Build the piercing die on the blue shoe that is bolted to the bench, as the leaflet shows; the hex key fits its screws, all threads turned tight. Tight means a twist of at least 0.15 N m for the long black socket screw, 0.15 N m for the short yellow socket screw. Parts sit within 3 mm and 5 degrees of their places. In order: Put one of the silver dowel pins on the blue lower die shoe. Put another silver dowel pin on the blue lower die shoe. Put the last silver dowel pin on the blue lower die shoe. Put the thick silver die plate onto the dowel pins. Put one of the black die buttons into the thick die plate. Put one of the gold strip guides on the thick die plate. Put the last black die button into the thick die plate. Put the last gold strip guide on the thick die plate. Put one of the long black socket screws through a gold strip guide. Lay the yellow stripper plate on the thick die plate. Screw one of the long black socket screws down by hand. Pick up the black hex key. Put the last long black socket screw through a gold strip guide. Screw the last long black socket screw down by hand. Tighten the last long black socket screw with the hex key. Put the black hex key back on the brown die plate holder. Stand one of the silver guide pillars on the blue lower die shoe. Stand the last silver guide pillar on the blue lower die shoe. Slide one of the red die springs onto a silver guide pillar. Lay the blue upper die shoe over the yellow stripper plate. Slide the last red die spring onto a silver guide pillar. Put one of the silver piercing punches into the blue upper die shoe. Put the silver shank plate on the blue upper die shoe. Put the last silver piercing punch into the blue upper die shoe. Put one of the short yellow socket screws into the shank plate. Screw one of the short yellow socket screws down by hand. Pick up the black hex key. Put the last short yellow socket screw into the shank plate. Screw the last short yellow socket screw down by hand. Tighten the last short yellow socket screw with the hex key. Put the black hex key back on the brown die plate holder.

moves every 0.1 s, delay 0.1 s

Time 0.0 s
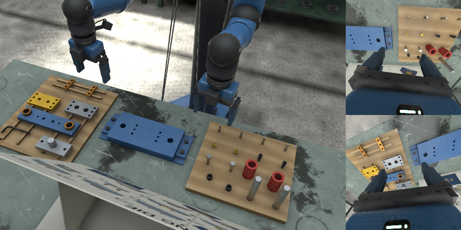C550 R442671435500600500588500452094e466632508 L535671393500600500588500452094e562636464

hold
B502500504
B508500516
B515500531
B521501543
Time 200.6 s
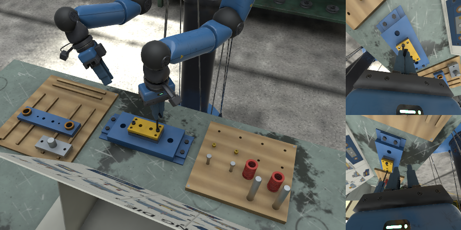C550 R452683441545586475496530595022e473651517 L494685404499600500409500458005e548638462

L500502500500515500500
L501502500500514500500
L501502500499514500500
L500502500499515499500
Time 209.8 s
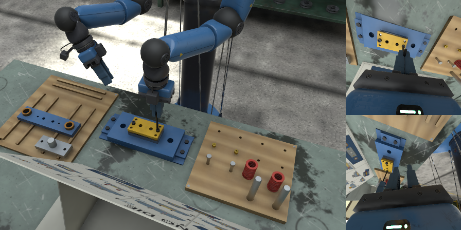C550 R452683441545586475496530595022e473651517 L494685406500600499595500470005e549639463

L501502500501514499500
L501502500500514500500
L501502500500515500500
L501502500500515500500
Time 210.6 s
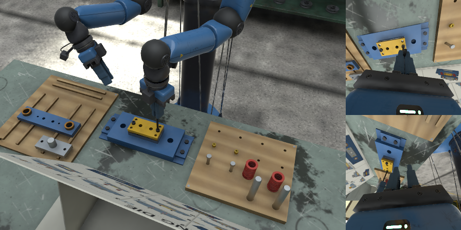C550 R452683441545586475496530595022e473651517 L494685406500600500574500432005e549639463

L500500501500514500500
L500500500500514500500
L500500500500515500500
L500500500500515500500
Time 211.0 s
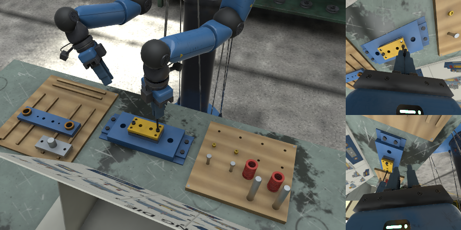C550 R452683441545586475496530595022e473651517 L495685406501600500558499418005e549639463

L500500500500498500500
hold
hold
L500499500
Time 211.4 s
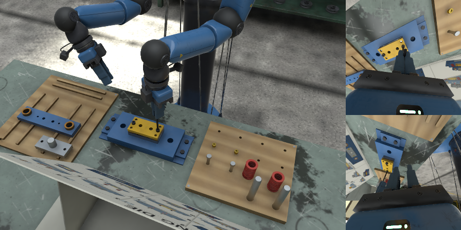C550 R452683441545586475496530595022e473651517 L495685406501600499557499418005e549639463

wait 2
L500499500500496500500
L500499500500492500500
L500497501500494500500
L500495501
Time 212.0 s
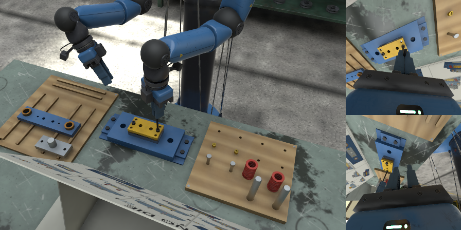C550 R452683441545586475496530595022e473651517 L495685406501600500562499421005e549639463

L500494500
L500494500
L501493503500499504500
R501500500 L502493506499498508500
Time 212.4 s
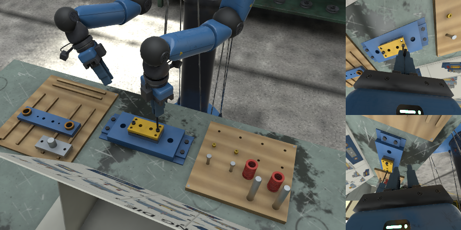C550 R452683441545586475496530595022e473651517 L495683406501600500563499422005e548639463

R510499498 L504497511499498514500
R521497495 L506501516499497520500
R533496493 L508503520498496526500
R543496490 L509503524498495531500
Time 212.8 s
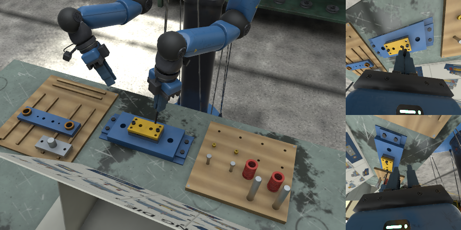C550 R458683439545586475496530595022e475651520 L496681411475597497565514425005e563647475

R548495489 L510503525498495533500
R549494488 L510502525498495533500
R548495488 L510501524497495532500
R545496489 L510500522497495530500
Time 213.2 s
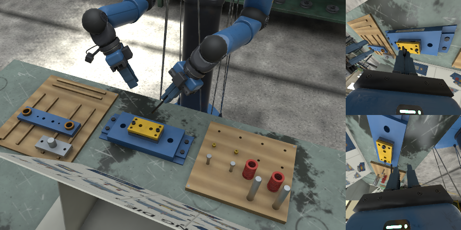C550 R477681435545586475496530595022e476651522 L500683421437577491558539429005e578651493

R537497491 L508500518498495525500
R528497492 L507500513499496519500
R518498494 L505500508500498512500
R510499497 L502500504500499506500
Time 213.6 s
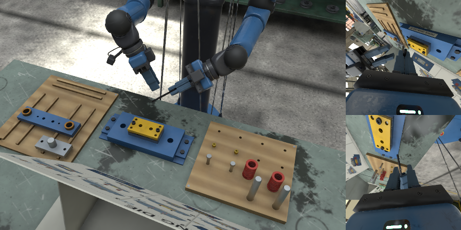C550 R493679431545586475496530595022e475651522 L504682429413547483544557430005e587649512

R505499498 L500501502500500503500
L500500501
hold
hold
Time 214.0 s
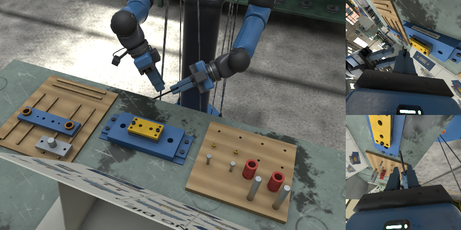C550 R496679430545586475496530595022e475651521 L505683430411542483541559431005e587649514

hold
R504507498
R508513496
R508513496
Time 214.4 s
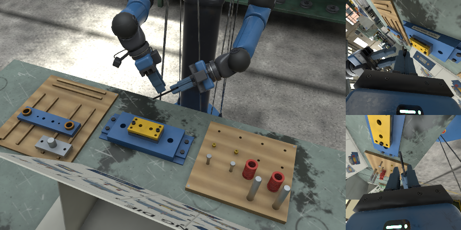C550 R497681430545586475496530595022e475651521 L505683431411542483541559431005e587649514

R506511496
R504507498499500500500
L500500501
hold
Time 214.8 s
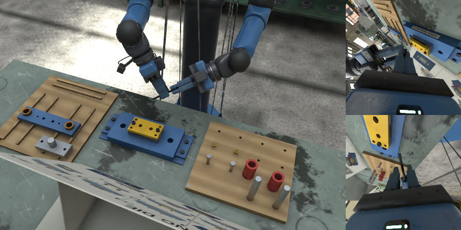C550 R500686428545585475496530595022e475651521 L505683430411542483541559431005e587649514

R500499500500500500478
hold
hold
R500500500
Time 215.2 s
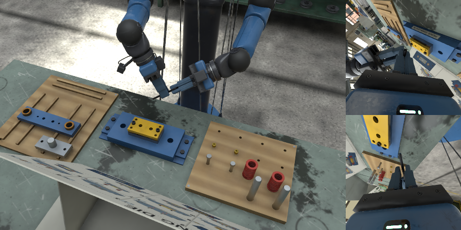C550 R500685428545585475496530595007e475651522 L505683431411542483541559431005e587649514

hold
hold
R500500500
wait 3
L500499500500500501521
L501499500
hold
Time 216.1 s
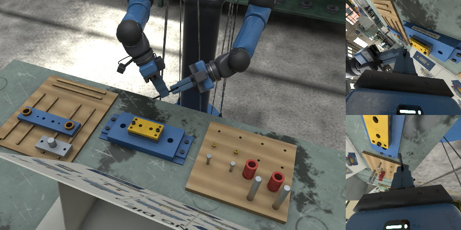C550 R500685428545585475496530595005e475651522 L505683431411541483541560431005e587649514

hold
R500500500
hold
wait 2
L503498501
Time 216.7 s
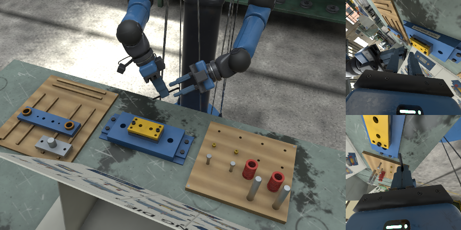C550 R500686428545585475496530595005e475651521 L505682431410541483541560431026e587649514

L508496502
L512494503
L513494503
R496500500501503500500 L513494503
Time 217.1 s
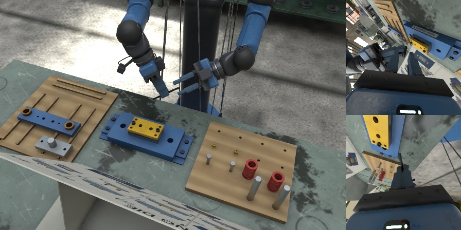C550 R500686428545585475496530595005e475651521 L509681431410541483541560431026e587648516

R489501498503509499500 L513494502
R480502497506516497500 L512496497500499498511
R471502496508523496500 L512499488502498495500
R466503495509527496500 L513501477503498491500
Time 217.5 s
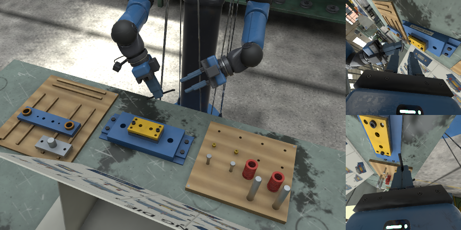C550 R493686427543586472515524596005e475651522 L515679431412543482543559432027e586648519

R464503495510529495500 L517502468504497488500
R463503494511530495500 L521503462506496486500
R462504495511529496500 L523504459506495485500
R462504495510529496500 L523503458506495484500
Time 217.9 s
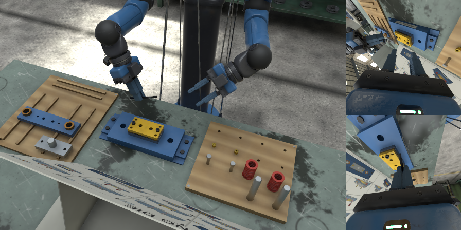C550 R477688425536588468557507582005e475651520 L523680416422560482557555438037e582650508

R463503495510530495500 L524503459506495484500
R463503496510530495500 L524502459506495484500
R462502496509530495500 L525502459506496484500
R462503495508530495500 L525502459506496484500
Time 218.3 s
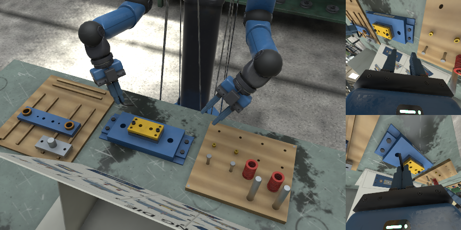C550 R460689423528590467587491548005e473651516 L534681398440578483573544448037e579651488

R461503494506530494500 L524502460505495484500
R461503495504531494500 L524501460505495485500
R461502495503531495500 L525501460506495485500
R461503496504531495500 L526500460506495484500
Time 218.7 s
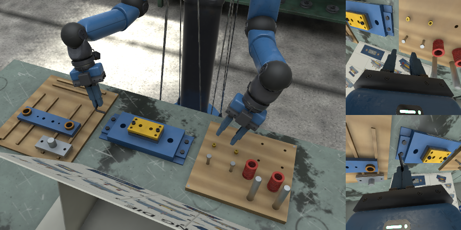C550 R443691420520591463598479502005e470650511 L545682380461591488585530457037e577646467

R460503495504531494500 L525500460505496484500
R460503495504531494500 L524500461505496484500
R460503495504531494500 L523500463505495485500
R461503496503531494500 L520500468505496487500
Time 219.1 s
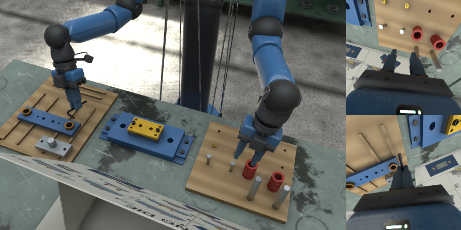C550 R425692418510592462585472455005e465649506 L557682362485599495593512465037e574636446

R460502496501530494500 L516500476503497490500
R459502495499530493500 L511499484502498493500
R459502495498531493500 L506499491501499496500
R458502496498531493500 L503499495
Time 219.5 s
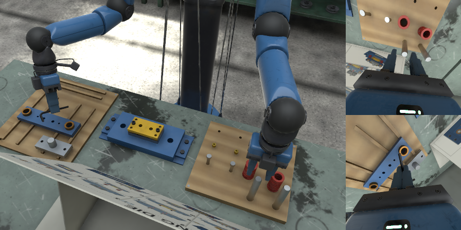C550 R407694415502592460552465422005e458647500 L563682352498600500595502470037e573625433

R458502496497531493500 L501500498500500499500
R458502495497531493500
R458503495497531493500 L500500500
R462503496498529494500
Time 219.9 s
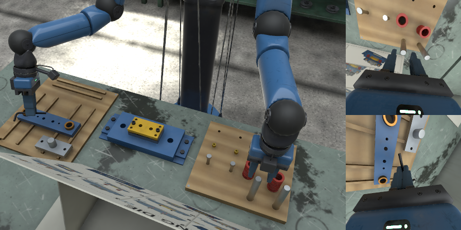C550 R388695413493590458506458409005e450644495 L563682351500600500595500470037e573623431

R470503497498525494500
R478507498498519496500
R484514499499511498500
R490521499499505499500
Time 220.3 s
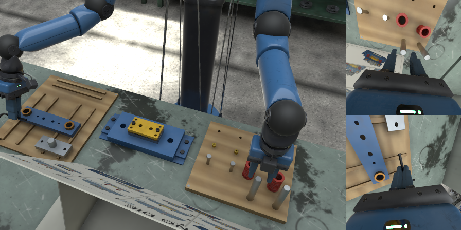C550 R375698412486590459472457414005e443640490 L563682351500600500595500470037e573623431

R495525500
R499525501
R500520500
R501516500
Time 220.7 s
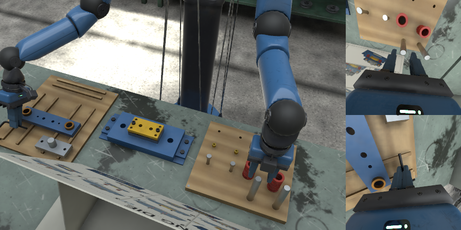C550 R373709411485590459469456416005e440638488 L563682351500600500595500470037e573623431

R501514501
R500509501
R500503500
hold
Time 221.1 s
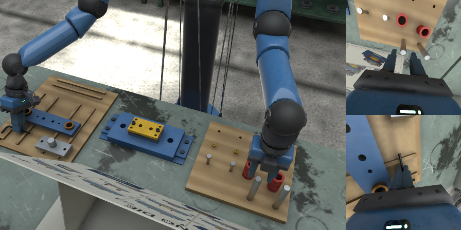C550 R373714411485590459469456416005e438637487 L563682351500600500595500470037e573623431

hold
hold
R500500501501500500513 L500509500
R500499501 L499519500
L499520500
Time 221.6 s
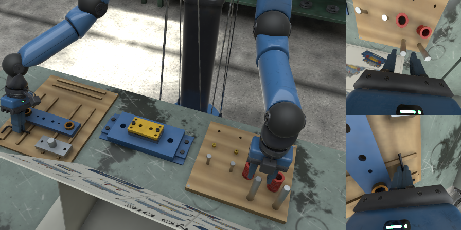C550 R373714412485590459469457415007e439637486 L563685351500600500595500470037e573623431

R500498500 L500516500500500500463
R501495502 L500510500
R502490504
R501483504 L500500500
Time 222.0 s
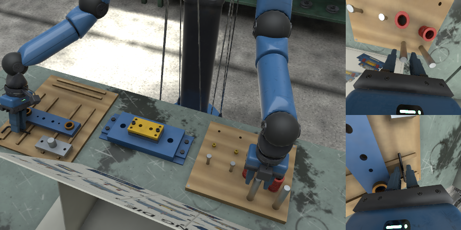C550 R373713412485590460469457415018e439637487 L563691351500600500595500470037e572622430

R501479502500500500540
R503481501501496501540
R505486500502492502540
R504492500503488503540
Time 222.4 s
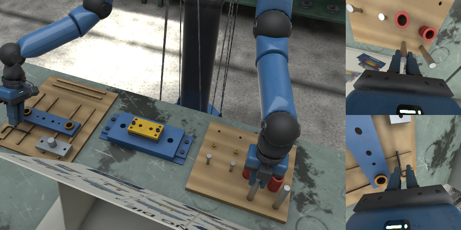C550 R374704413485590460473457414018e441639489 L563692351500600500595500470019e572622430

R503497501504485505540
R503498502504484505536
R505499502505482505500
R506499502506478507500
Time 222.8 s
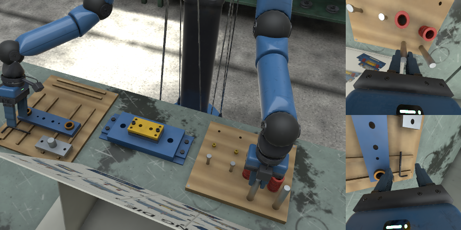C550 R376703413488592462497461408068e442639489 L563692351500600500595500470019e572622430

R507499502507473509500
R508499503508470510500
R509500503508469510500
R509500503508468509500
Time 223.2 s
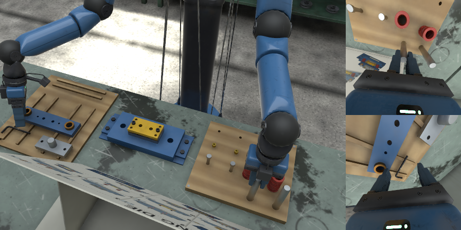C550 R379703414490594468541474412073e442639488 L563692351500600500595500470019e572622430

R508500503508468509500
R509500503508468508500
R510500503507467506500
R509499503507466505500
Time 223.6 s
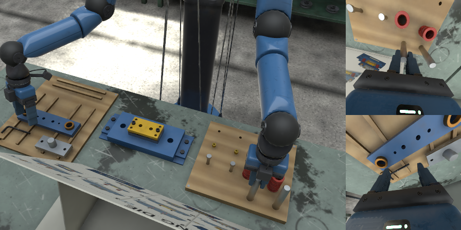C550 R383703416492596475580491441073e444640488 L563692351500600500595500470019e572622430

R509499503507467506500
R509500503507467506500
R509500503507467505500
R509499503507467504500
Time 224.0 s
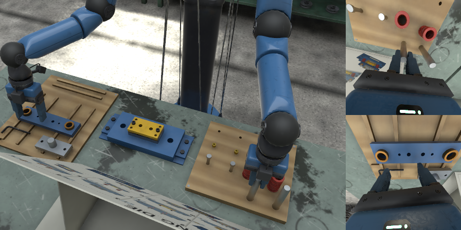C550 R387703417495598482599503489073e444639486 L563692351500600500595500470019e572622430

R509499503506466504500
R509499503505466503500
R509500503505466502500
R509500503506466501500
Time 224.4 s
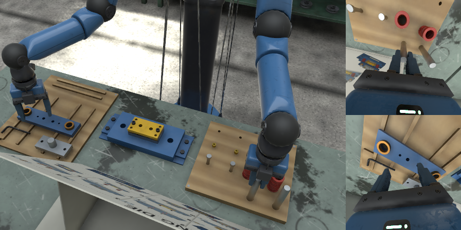C550 R391703418497599489591507540073e445639485 L563692351500600500595500470019e572622430

R509499504506466500500
R509499503505467500500
R508499503504469501500
R507499502503475501500
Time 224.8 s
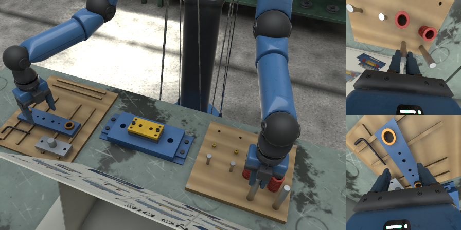C550 R395703419500600496559503581073e445638484 L563692351500600500595500470019e572622430

R505500502503481500500
R502500501502488500500
R501499501501494500500 L500500501
R501499501501497500500
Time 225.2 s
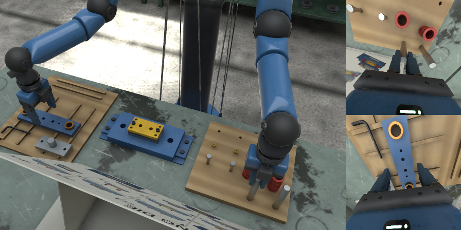C550 R397702420500600500537500593073e446638483 L563692351500600500595500470019e572622430

hold
hold
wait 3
L500489501
L500478501
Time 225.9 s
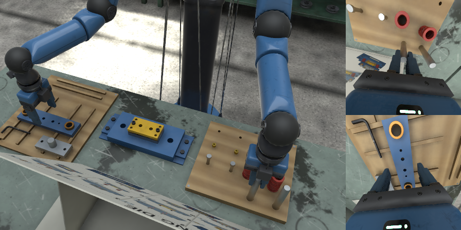C550 R397702420500600501535499594073e446638483 L563692351500600500595500470019e572622430

L496472502
L490472507
L479479515
L469486521
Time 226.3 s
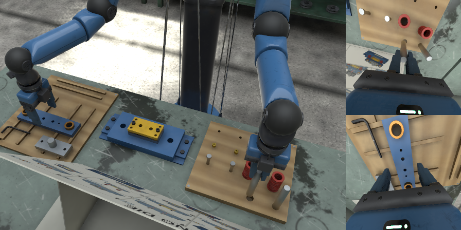C550 R397702420500600501535499594073e446638483 L561681353500600500595500470019e572624432

L462489525
L459489527500501500500
L458489528
L458489528500501500500
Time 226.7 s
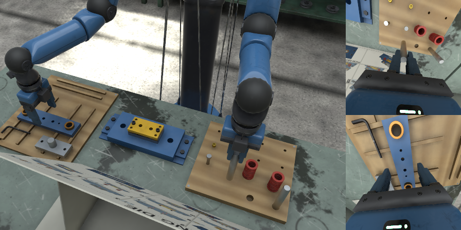C550 R397702420500600501535499594073e446638483 L545676363500600500595500469019e565630440

L458490528
L457491529
L457494529
L457497528500501500500
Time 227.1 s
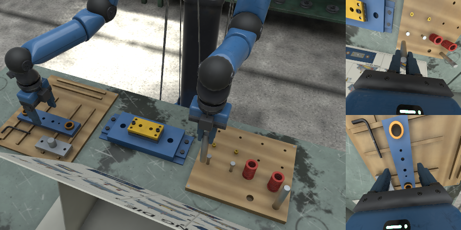C550 R397702420500600501535499594073e446638483 L526672375500600500595500468019e558633446

L457498528
L457499529
L458500529
L457499528500501500500
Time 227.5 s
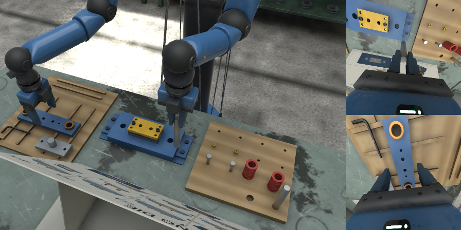C550 R397702420500600501535499594073e446638483 L507672388500600499595499467019e550634452

L457499528
L457499529
L457499529501501501500
L458499528
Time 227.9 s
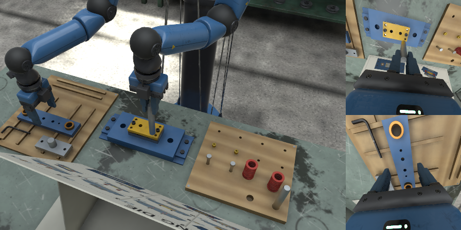C550 R397702420500600501535499594073e446638483 L487672401501600499594499467019e541632456

L460499527
L462500526
L470504521500501500500
L479510515
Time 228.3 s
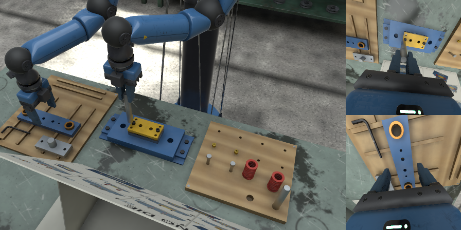C550 R397702420500600501535499594073e446638483 L469672412500600500594500466019e532628460

L489517507
L496520502
L500515500
L501508500
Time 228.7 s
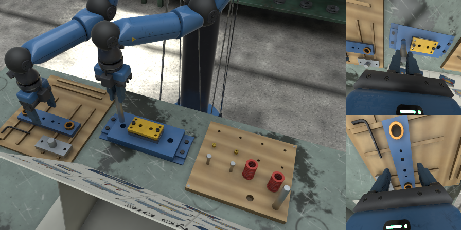C550 R397702420500600501535499594073e446638483 L463680416500600500594500465019e529627461

L501503500
L501501501
hold
L500499500
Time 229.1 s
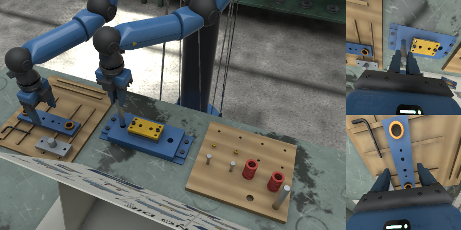C550 R397702420500600501535499594073e446638483 L463683416500600500594500465019e529627461

hold
hold
hold
L500499500
L500501500
